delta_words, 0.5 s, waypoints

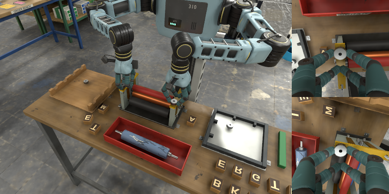R -86 507 630, 0 100 0, 24 0 97, 19, tips 18 -17 131, 19 18 131, -19 6 127, -19 -5 127. L 111 508 549, 0 100 0, -86 0 50, 20, tips 19 17 131, 19 -18 131, -19 -6 127, -19 5 127. Base. Camera 1469, -1 67 74, 100 1 0

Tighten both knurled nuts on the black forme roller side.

R left 15 near 14 cw 71 close 15t500516494i500477490m500489494r500512493 L right 8 near 20 cw 72 close 15t500485494i500526487m500510495r500490495 B500500500
